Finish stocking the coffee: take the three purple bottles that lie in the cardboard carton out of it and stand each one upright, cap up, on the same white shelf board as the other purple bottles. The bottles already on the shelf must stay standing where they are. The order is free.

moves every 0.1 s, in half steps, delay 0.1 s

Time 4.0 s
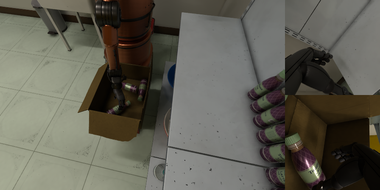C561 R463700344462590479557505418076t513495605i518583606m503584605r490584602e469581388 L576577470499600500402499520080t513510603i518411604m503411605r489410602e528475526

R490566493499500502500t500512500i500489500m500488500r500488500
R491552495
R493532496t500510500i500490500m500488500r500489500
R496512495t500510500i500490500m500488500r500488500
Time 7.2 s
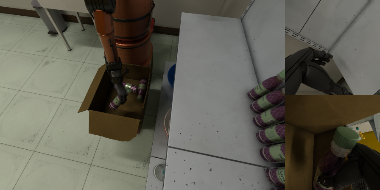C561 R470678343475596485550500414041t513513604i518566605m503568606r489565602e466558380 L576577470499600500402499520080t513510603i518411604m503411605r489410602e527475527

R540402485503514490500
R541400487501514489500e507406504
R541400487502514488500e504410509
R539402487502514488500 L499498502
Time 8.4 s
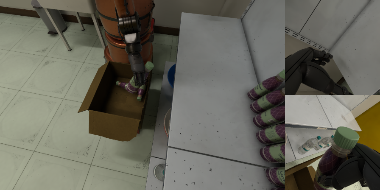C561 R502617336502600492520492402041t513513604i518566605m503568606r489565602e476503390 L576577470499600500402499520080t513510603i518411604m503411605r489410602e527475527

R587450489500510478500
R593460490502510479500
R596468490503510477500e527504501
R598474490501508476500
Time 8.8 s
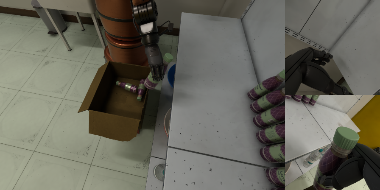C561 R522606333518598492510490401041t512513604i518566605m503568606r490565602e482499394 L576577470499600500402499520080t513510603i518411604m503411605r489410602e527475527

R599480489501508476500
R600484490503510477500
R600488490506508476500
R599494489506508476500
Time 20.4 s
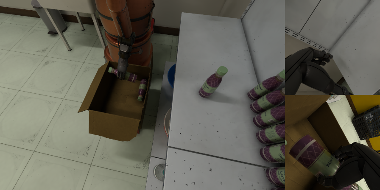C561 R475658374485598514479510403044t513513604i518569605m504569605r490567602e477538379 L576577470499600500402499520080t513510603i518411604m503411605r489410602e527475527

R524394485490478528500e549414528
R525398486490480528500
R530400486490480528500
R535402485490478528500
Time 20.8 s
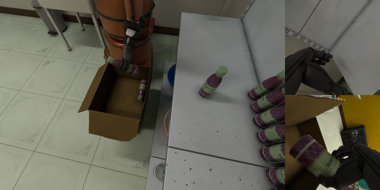C561 R480635371462593501494499400044t513513604i518569605m504569605r490567602e490518385 L576577470499600500402499520080t513510603i518411604m503411605r489410602e527475527

R544408485490478528500
R553418485490478528500
R565426484490478528500e531462536
R577436482490478528500e533478531
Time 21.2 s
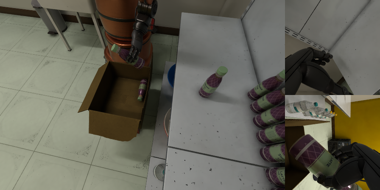C561 R490615367444582486512492401043t513513604i518569605m504569605r490567602e498504395 L576577470499600500402499520080t513510603i518411604m503411605r489410602e527475527

R591448482490476527500
R600460482490476527500
R601470483491478525500
R605476485494480524500
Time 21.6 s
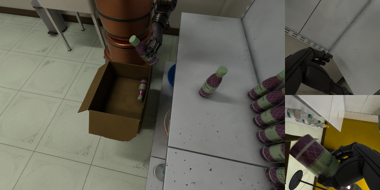C561 R510604362432567470531490406043t513513604i518569605m504569605r490567602e507501402 L576577470499600500402499520080t513510603i518411604m503411605r489410602e527475527

R605480485494480524500
R607486486492480523500e551536515
R608490489492482523500
R607494491493482521500
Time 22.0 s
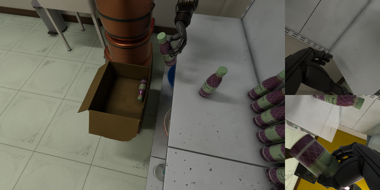C561 R533600358427552457546492412043t513513604i518569605m504569605r490567602e519507406 L576577470499600500402499520080t513510603i518411604m503411605r489410602e527475527

R606496492493482521500
R606500492492480523500
R606508492492480520500
R604516496492480520500
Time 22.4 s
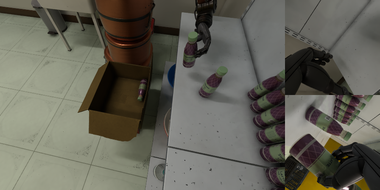C561 R557600356426537444559497419043t513513604i518569605m504569605r490567602e531517412 L576577470499600500402499520080t513510603i518411604m503411605r489410602e527475527

R598526498493482521500
R580540499493484517500
R557550499494486511500
R532552499497490505500
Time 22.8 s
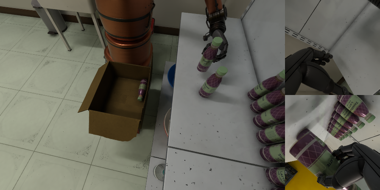C561 R577607355429523434569502427043t513513604i518569605m504569605r490567602e541535418 L576577470499600500402499520080t513510603i518411604m503411605r489410602e527475527

R510544498499494502500
R500526500
hold
hold
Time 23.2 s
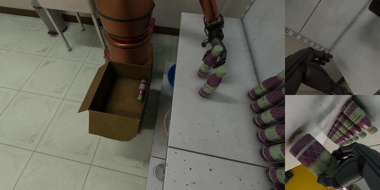C561 R580615355431521431571503430043t513513604i518569605m504569605r490567602e543547421 L576577470499600500402499520080t513510603i518411604m503411605r489410602e527475527

hold
hold
hold
R500496500
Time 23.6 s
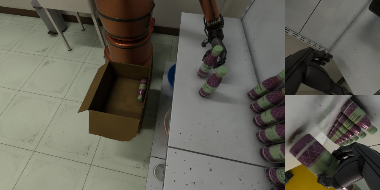C561 R580615355431522431571503430043t513513604i518569605m504569605r490567602e543547421 L576577470499600500402499520080t513510603i518411604m503411605r489410602e527475527

hold
hold
hold
R500500500
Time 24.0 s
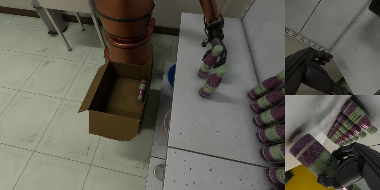C561 R580615355431522431571503430043t513513604i518569605m504569605r490567602e543547421 L576577470499600500402499520080t513510603i518411604m503411605r489410602e527475527

R500504500
R497508501
R497510501
R500510500
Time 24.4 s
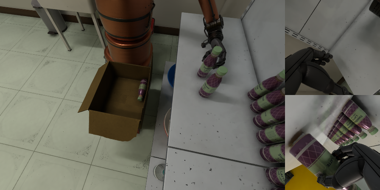C561 R580616355431522431571503430043t513513604i518569605m504569605r490567602e543548421 L576577470499600500402499520080t513510603i518411604m503411605r489410602e527475527

R500510500
R499508502
R500498500
hold
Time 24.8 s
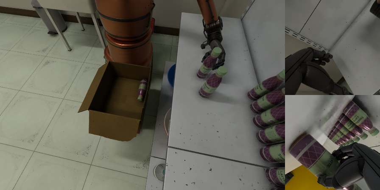C561 R580618355431521431571502430043t512513604i518569605m503569605r490567602e543550421 L576576471499600500402499520080t513510603i518411604m503411605r489410602e527475527

hold
R499498502
hold
hold
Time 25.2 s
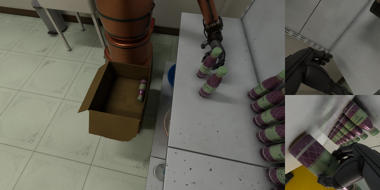C561 R580617355431522431571503430043t513513604i518569605m504569605r490567602e543550421 L576577470499600500402499520080t513510603i518411604m503411605r489410602e527475527

Rt501527493i499485498
R497500501t500513498i499493500m500496500r500498500
Rt500499500i500501500m500501500r500501500
Rt500498500i501502500m500502500r500502500
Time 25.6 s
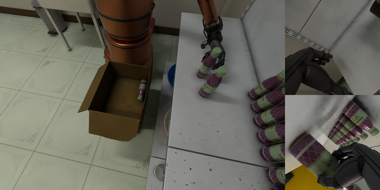C561 R580617355431522431571503430045t513512604i517569605m503569605r490567602e543549421 L576577470499600500402499520080t513510603i518411604m503411605r489410602e527475527

Rt500497500i501504500m500504500r500504500
Rt500488500i500511500m500511500r500510500
R500498500t500481499i500517499m500519500r500516500
Rt500483498i500511500m500513500
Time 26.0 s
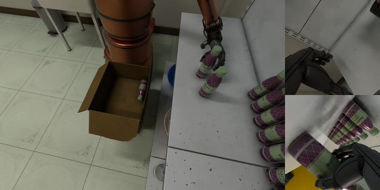C561 R580618355431522431571503430063t513503605i518579606m503578606r490575603e543549421 L576577470499600500402499520080t513510603i518411604m503411605r489410602e527475527

Rt500492498i500505499r500509499
Rt500499500
hold
R500500500r500501500
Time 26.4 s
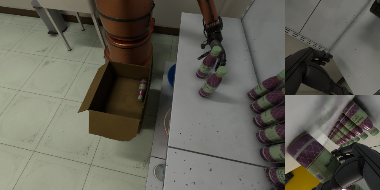C561 R580617355431522431571503430080t513491603i518584606m503588606r490587602e543549421 L576577470499600500402499520080t513510603i518411604m503411605r489410602e527475527

Ri500503499
hold
hold
hold
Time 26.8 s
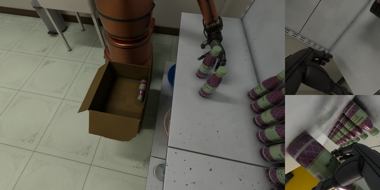C561 R580618355431522431571503430080t513491604i518584606m503588606r489588602e543549421 L576577470499600500402499520080t513510603i518411604m503411605r489410602e527475527

hold
hold
hold
hold
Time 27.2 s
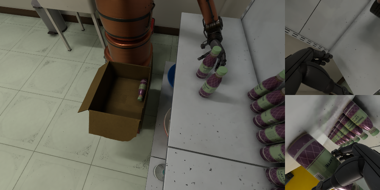C561 R580618355431522431571503430080t513491604i518585606m503588606r489588602e543549421 L576577470499600500402499520080t513510603i518411604m503411605r489410602e527475527

hold
hold
hold
hold
